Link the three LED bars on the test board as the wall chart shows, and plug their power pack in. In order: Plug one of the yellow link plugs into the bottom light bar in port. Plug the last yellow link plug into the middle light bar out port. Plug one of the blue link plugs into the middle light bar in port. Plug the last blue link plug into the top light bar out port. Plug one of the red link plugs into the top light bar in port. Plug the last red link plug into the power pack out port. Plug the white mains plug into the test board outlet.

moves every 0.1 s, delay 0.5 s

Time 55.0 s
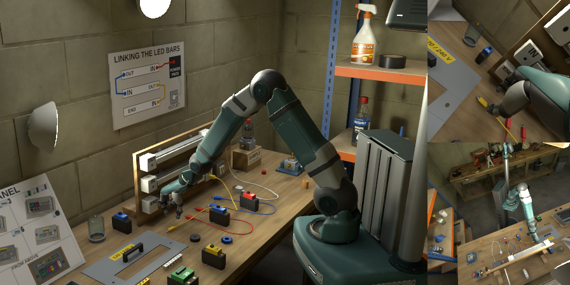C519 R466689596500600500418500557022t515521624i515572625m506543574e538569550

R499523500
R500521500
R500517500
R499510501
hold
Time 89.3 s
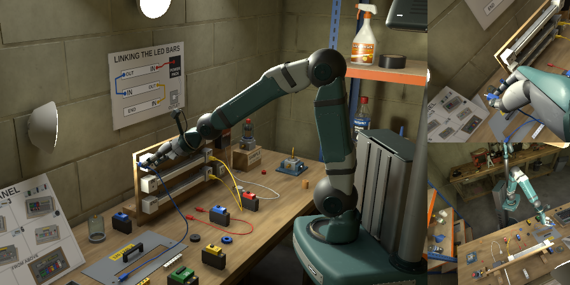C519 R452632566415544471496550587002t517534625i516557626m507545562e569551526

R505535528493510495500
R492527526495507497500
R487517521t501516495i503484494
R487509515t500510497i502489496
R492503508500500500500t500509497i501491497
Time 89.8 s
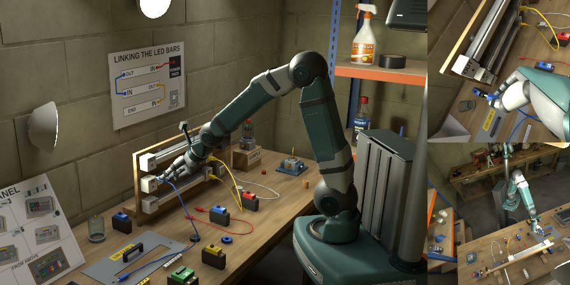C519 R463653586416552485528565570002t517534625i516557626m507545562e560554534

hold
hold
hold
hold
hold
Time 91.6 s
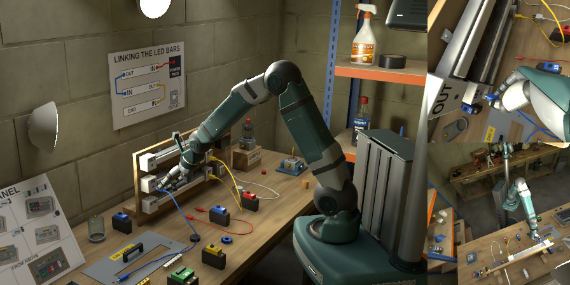C519 R459667599419558489540567562003t516533624i516557626m507545562e547562545

R494499504
R494500504
R496500503
Rt501511497i502488496
Rt502512497i502486496
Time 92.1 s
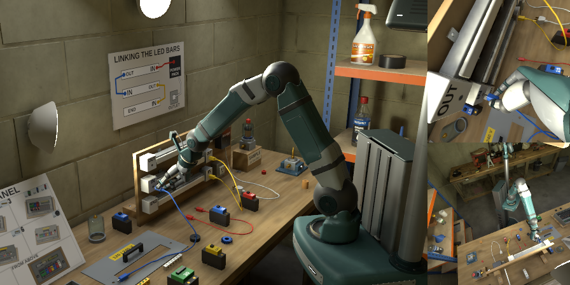C519 R457667600421560487540567563003t516533624i516557626m507545562e546563546

Rt503514496i503485495
Rt503515495i503483493
Rt503517494i503481492
Rt503518494
hold
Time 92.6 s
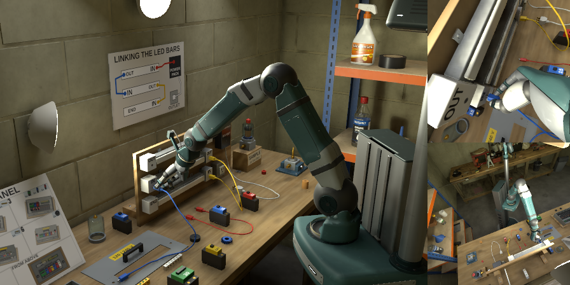C519 R456667601421560487540567563002t515534624i516558626m507545562e545564547

Rt503521493i504478491
Rt504525490i505474488
R497499500t504526489i505473487
R496499501
R496499502t504525490
R495498503
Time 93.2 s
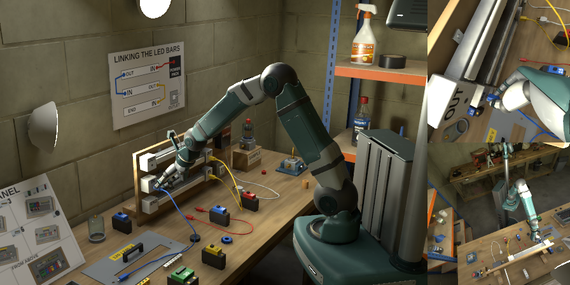C519 R456667601421560487540567563002t515534624i516557626m507545562e545564547

R494498503
R493499504
R492499504
R493499503
hold
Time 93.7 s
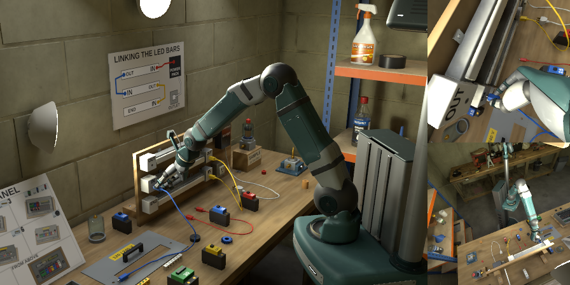C519 R456667601421560487540567563001t515535624i516558626m507545562e544564547

Rt506525490
hold
hold
R497499501t503513496i502485495
R499500500500500500500t499500500i500499500
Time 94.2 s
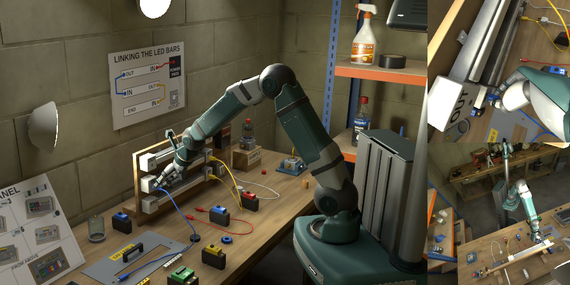C519 R455666602421560487540567563001t514535624i516558626m507545562e544564547

R499500500t500498500i500502500
Rt500496500i500504500
Rt501491500i500510499m500500502
Rt501488500i500513499m500499507
Rt500492500i499509499m500499505
Rt500497500i499503500m500499507
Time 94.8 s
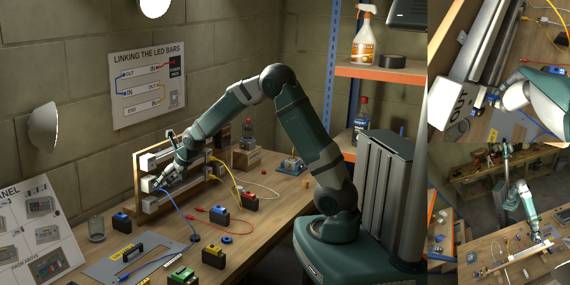C519 R455666602421560486540567563003t514534625i516559626m507545562e544564547

R501499500t500501500i500499500m500500506
R508492501500501500500i500498500
R515484501
R521478497502500501500
R521478490504496501500
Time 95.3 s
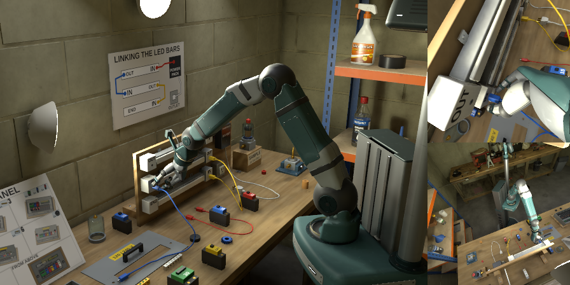C519 R454666602421560486540567563020t515522624i515572625m507544568e544564547

R507492475508487501500
R490508461511480502500
R481518454513476503500
R480519452514476503500
R481518451514476503500
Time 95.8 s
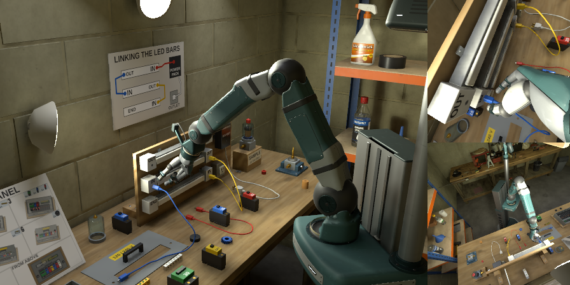C519 R461659601421560488540566564019t515523624i515570625m507544573e549560544

R482518450514476504500
R484519449515476504500
R487519448515476505500
R489518447515477505500
R490519447515477506500
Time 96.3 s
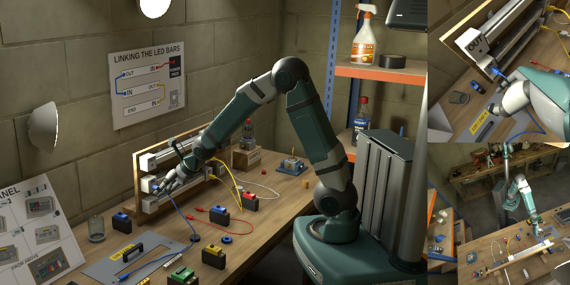C519 R456665580426561472508550586019t515523624i515570625m507544573e551558538

R490522447515478506500
R491525449515479506500
R492529458511483505500
R492531469507489504500
R493528481504494502500
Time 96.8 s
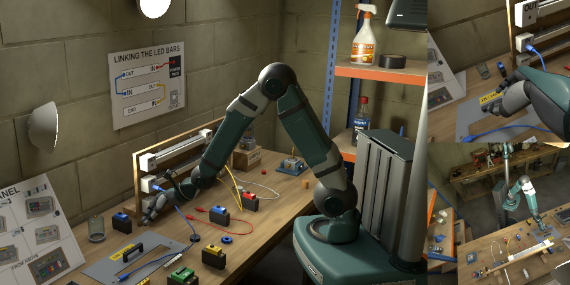C519 R449674553436566460466523591019t515523624i515570625m507544574e542561534

R495521490502497501500
R498511496
hold
hold
R500500500
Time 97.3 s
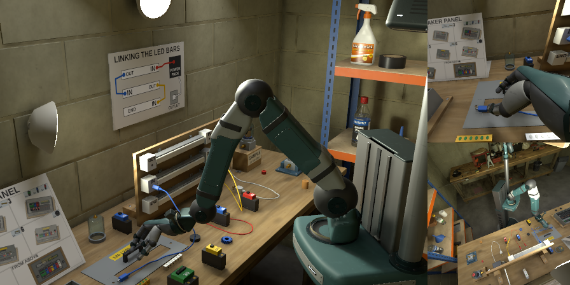C519 R445689533443569456440501580019t515523624i515570625m507544574e527571529

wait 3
R496506498500500500500
R492513495500499500500
R489516493500498500500
R489516493
R490513493500498500500
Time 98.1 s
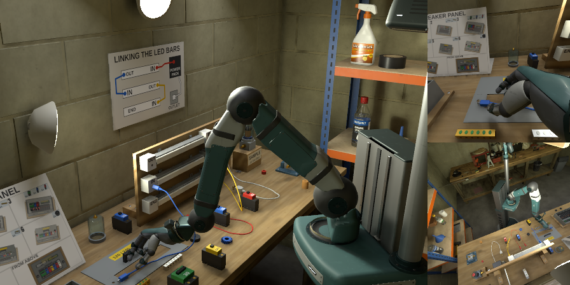C519 R444693531443569456438500579019t515523624i515570625m507544574e522576529

R492511494
R495506496
hold
hold
hold
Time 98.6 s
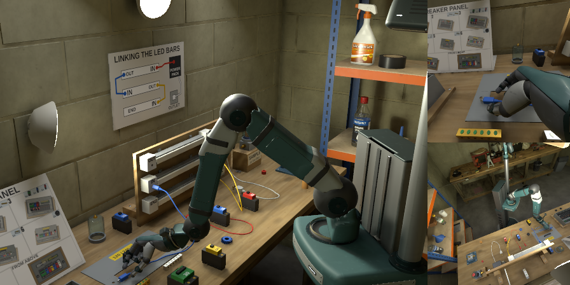C519 R440699529444569454437500578019t515523624i515570625m507544574e517581528

Rt499503500i500497500
Rt499505500i500495500
Ri500495500
Rt499505500i500495500
Rt499505500i500495500
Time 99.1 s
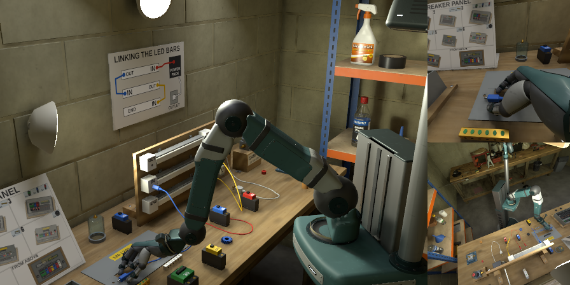C519 R438702527445569454436500577018t516524624i515570625m507544574e515584528

Rt499505500i501495500
Rt499505500i501495500
Rt499505500i501495500
Ri500498500
Rt499506498i500494498
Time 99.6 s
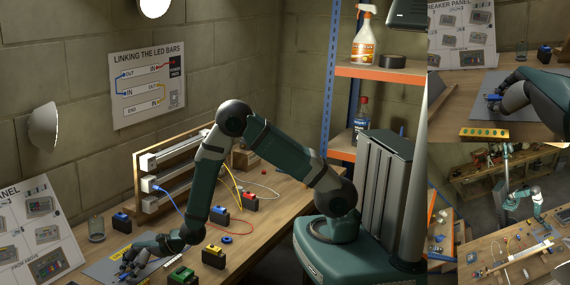C519 R438702527445569454436500577011t516528625i515565625m507544574e515584528

Rt500512495i502488495m500500497
Rt500515494i503485494
Rt499511497i501491497m500500497
Rt499507498i500494498m500500497
Rm500500497
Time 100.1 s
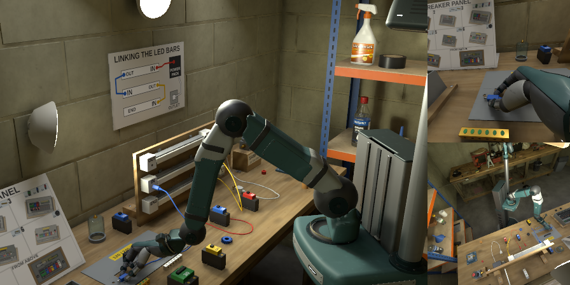C519 R438702527445569454436500577004t517533625i516560626m507544574e515584528

Rm500500497
Rm500500497
hold
R500492500m500500497
R500480500
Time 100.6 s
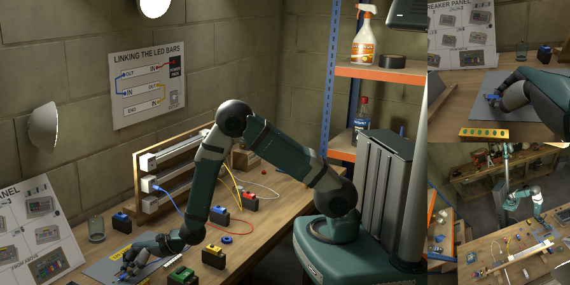C519 R438702527445569454436500577002t517534624i516558625m507544570e515584528

R501467500
R500458500m500501498
R500450500
R500443500
R502440503498502499500
R503442509496504498500
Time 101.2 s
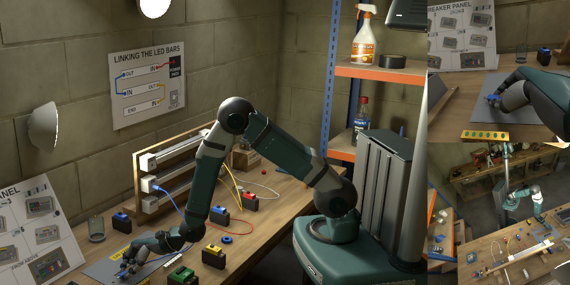C519 R438698527445569454436500577003t516534624i516558625m507544565e517581527

R506456521491510497500
R509474534486516496500
R512486541483520495500t500509497i501492497
R513491543483522495500i501493498
R514492543483522496500t501510497i502491497
